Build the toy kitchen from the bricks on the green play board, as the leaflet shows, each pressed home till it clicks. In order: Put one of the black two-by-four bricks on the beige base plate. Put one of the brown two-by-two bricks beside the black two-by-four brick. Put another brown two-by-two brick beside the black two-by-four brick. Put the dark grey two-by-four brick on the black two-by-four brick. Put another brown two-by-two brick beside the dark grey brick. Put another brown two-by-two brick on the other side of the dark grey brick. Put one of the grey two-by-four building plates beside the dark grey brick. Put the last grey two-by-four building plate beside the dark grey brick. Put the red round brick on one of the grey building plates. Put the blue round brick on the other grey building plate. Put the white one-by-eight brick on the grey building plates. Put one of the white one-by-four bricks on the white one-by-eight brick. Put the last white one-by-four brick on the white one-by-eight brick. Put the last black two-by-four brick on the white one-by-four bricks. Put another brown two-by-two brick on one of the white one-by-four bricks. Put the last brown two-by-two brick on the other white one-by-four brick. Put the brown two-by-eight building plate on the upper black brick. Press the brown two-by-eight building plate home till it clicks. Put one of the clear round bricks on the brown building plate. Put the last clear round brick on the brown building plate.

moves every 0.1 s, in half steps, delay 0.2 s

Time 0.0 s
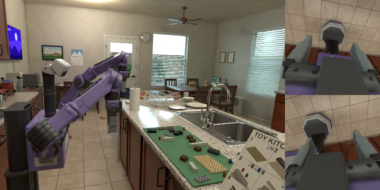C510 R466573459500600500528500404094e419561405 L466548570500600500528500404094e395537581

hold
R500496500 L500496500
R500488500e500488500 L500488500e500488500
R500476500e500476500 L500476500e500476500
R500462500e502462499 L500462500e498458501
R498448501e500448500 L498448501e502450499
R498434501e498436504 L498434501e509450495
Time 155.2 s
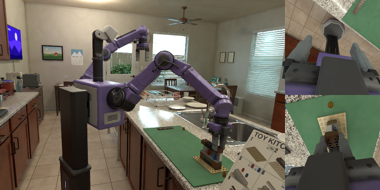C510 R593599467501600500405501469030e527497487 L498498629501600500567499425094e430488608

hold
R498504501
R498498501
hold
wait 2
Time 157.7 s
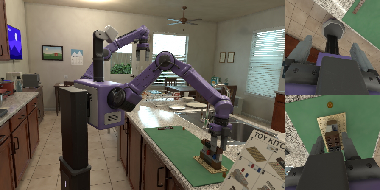C510 R593600467500600500405500469044e527497488 L498498629500600500567500425094e430488608

R495480507500498500500
R492458518500494500500
R480448558500480500500
R465454604500464500500
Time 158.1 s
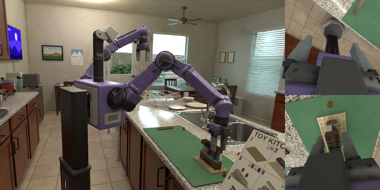C510 R593599467500600500405500468044e527497488 L498499629500600500567500425094e430488608

R450470645500452500500
R442486666500444500500
R440502674500442500500
R439514677501440502500
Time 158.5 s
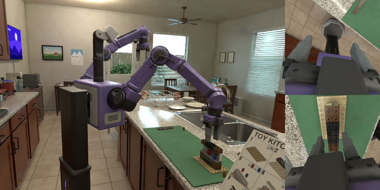C510 R588593482500600500412500452044e521491493 L498498629500600500567500425094e430488608

R438524675501440502500
R438530675501442502500e480494553
R439534677503442501500
R439534677503440501500
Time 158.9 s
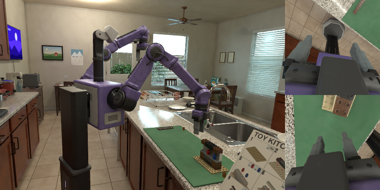C510 R579594509500600499431500427044e514487503 L498499629500600500567500425094e430488608

R440534679503440501500
R439534677500440500500
R439536677501440502500
R437536678503440501500
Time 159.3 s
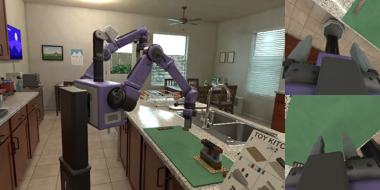C510 R569600539500600499461499408044e512488515 L498499629500600500567500425094e430488608

R438536680503440501500
R438536680503442501500
R438536680503442501500
R438534680503442501500
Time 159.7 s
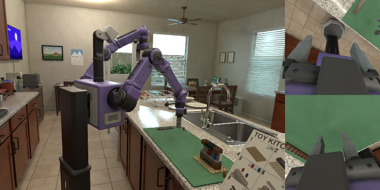C510 R561605562500600499487499401044e512491524 L498499629500600500567500425094e430488608

R441534673503442501500
R444534662503444501500
R453536634503454501500
R463538600503464501500
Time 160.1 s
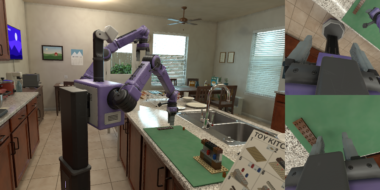C510 R552610589500600499518499402044e512499538 L498499629500600500567500425094e430488608

R478532561503476501500
hold
R496510514
hold
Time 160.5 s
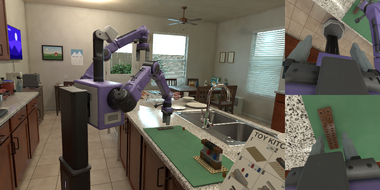C510 R547615604500600499536500407044e512508547 L498499629500600500567500425094e430488608

hold
hold
R499524498
R498544497
R498552497
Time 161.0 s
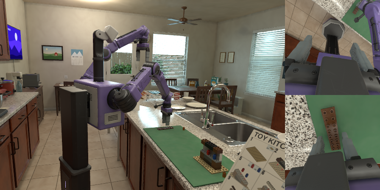C510 R546616605500600500538500407044e512510548 L498499629500600500567500425094e430488608

R500544500
R500528500
hold
hold
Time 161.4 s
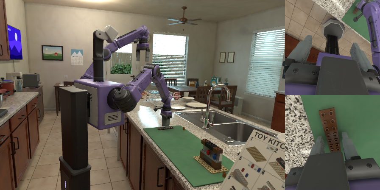C510 R546623605500600500538500407044e513514550 L498499629500600500567500425094e430488608

hold
hold
hold
R500500500500500500460
R500500500500500500460
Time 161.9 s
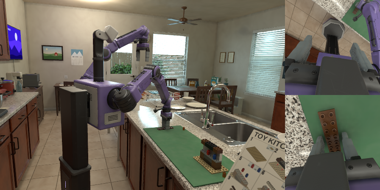C510 R546624605500600500538500407044e513514550 L498499629500600500567500425094e430488608

R500500500500500500467
hold
R501486497
R500462493
R510440469500510500500
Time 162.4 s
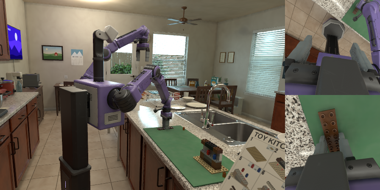C510 R546624605500600500538500407031e513514550 L498499629500600500567500425094e430488608

R523428429500526500500
R537430388500544500500
R547440359498554501500
R551450345498558501500
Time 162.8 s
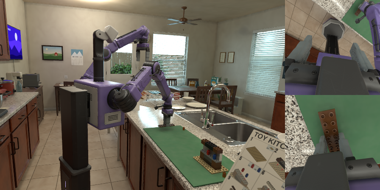C510 R548616599500600501531500405031e512509546 L498499629500600500567500425094e430488608

R554458339498560501500
R553460337498560501500
R553462337498560501500
R553462337498560501500
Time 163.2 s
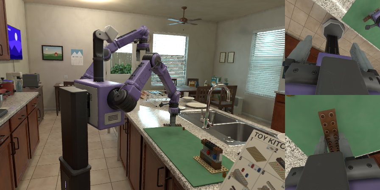C510 R556608576500600501502501400031e512497534 L498499629500600500567500425094e430488608

R554462334498560501500e499464419
R554462334498560501500e499470422
R555462336498560501500e498474425
R555462336498560501500
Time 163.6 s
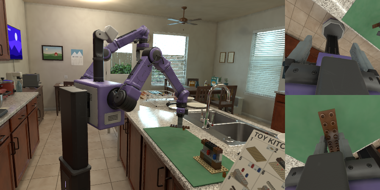C510 R564602552500600501471501404031e512490522 L498499629500600500567500425094e430488608

R555462336497560499500
R554464334497560499500
R556466333499560498500
R556474333499562498500
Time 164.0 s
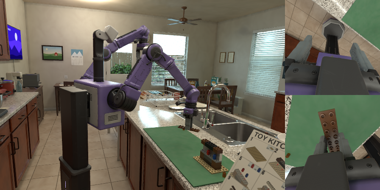C510 R573596527500600501442500418031e512487511 L498499629500600500567500425094e430488608

R556482331498562501500
R557492335498560501500
R553498342498556501500
R547506362497550499500
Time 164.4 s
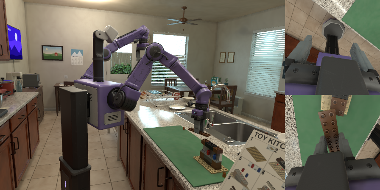C510 R581592502500600501419500441031e513486502 L498498629500600500567500425094e430488608

R536516391497540499500
R523520429497528499500
R512516461
hold
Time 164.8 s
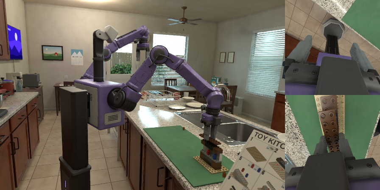C510 R588593482499600501407500463031e520490496 L498498629500600500567500425094e430488608

hold
hold
hold
hold
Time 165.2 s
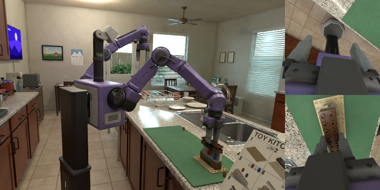C510 R589595478500600500405500468031e522492495 L498499629500600500567500425094e430488608

R500502500500502500500
R500504500
R500506500
R500506500
R500510500
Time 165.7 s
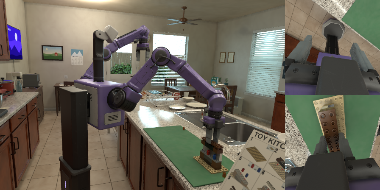C510 R589595478500600500405500468031e522492495 L498499629500600500567500425094e430488608

R500514500
hold
hold
hold
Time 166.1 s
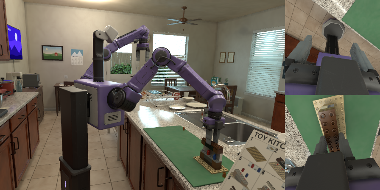C510 R589596478500600500405500468031e523492494 L498498629501600500567500425094e430488608

hold
R499506498500500500511
R499498498
R502480499
R500464500
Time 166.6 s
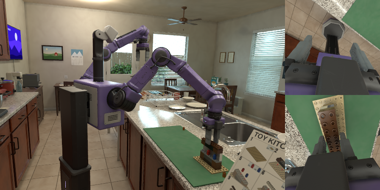C510 R589597478500600500405500468042e523493494 L498499629500600500567500425094e430488608

R498466501
hold
hold
hold
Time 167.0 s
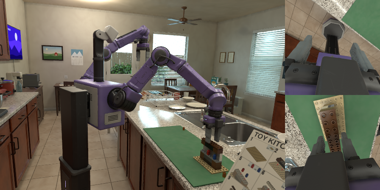C510 R589593478500600500405500468042e521491495 L498499629500600500567500425094e430488608

R502500499
hold
R498498501500500500460
R498498501500500500460
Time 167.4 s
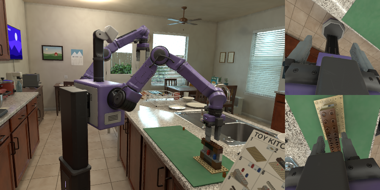C510 R589592478500600500405500468042e521491495 L498499629500600500567500425094e430488608

R500500500500500500470
hold
R501502495
R513504471499500503500
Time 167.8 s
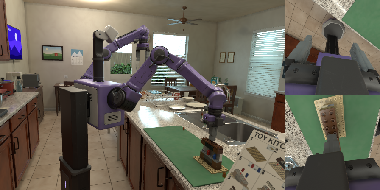C510 R589592478500600500405500468000e521491495 L498498629500600500567500425094e430488608

R524506449
R523508452
R518510467
R507512484
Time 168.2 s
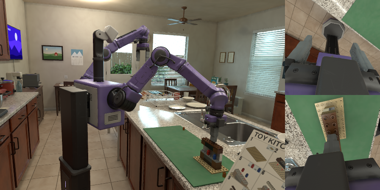C510 R590593475499600500405499468000e523492493 L498499629500600500567500425094e430488608

R501516495
R500518500
R499520503
hold
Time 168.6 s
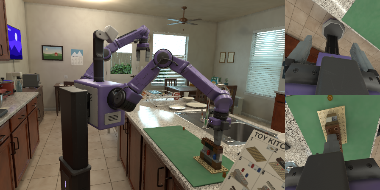C510 R593594471499600500405499468000e525494491 L498498629500600500567500425094e430488608

hold
hold
hold
R501530502
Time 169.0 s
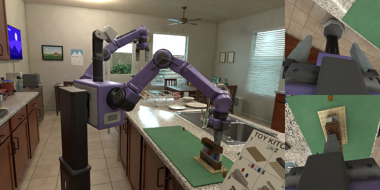C510 R593595471500600500405499468000e526495491 L497498629501600500566499425094e430488608

R504540502
R504542502
R504538502
R501522502e500502493
R498504501
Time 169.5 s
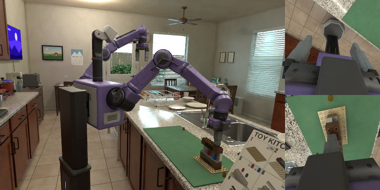C510 R593595471500600499405500468000e526496491 L497498629501600500566499425094e430488608

R498494501
R497486506
R489484532
R479484559
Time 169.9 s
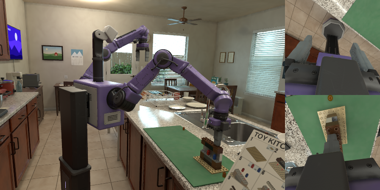C510 R593595471499600500405499468000e525495490 L498499629501600500567500425094e430488608

R473490576
R473498576
R481504555
R490510531
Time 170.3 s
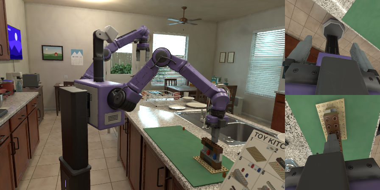C510 R590593477499600500405499468000e523492494 L498498629500600500567500425094e430488608

R498518513
R500528504
R502534503
R501540502
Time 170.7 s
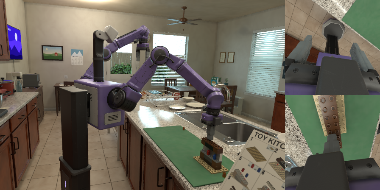C510 R588594484499600500405499468000e521491498 L498499629500600500567500425094e430488608

R501542502
R501538502
R500520500
R497502499
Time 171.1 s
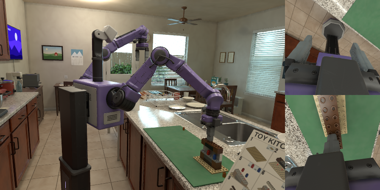C510 R589595484501600499405500468000e523492498 L497498629501600500566499425094e430488608

R497492499
R498484497
R504482479
R511484459
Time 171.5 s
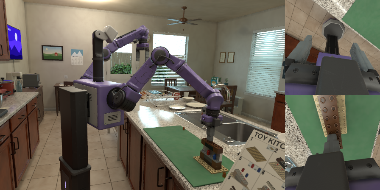C510 R588595484499600499405499468000e522492498 L498499629500600500567500425094e430488608

R514492445
R516500444
R515506459
R509510476
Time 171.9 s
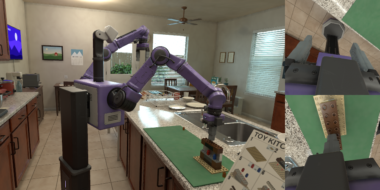C510 R590593479499600500405499468000e523492494 L498498629501600500567499425094e430488608

R504518491
R502526499
R503534501
R504538502
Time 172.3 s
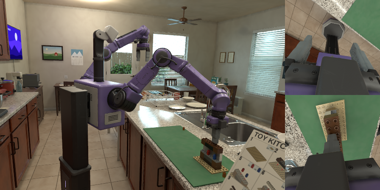C510 R591595475499600500405499468000e524494493 L498498629500600500567500425094e430488608

R504540502
R503538501
R500522500
R497504499
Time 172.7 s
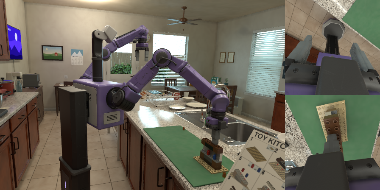C510 R592595475500600499405500468000e525494493 L496498629501600500566499425094e430488608

R497492499
R499482498
hold
hold
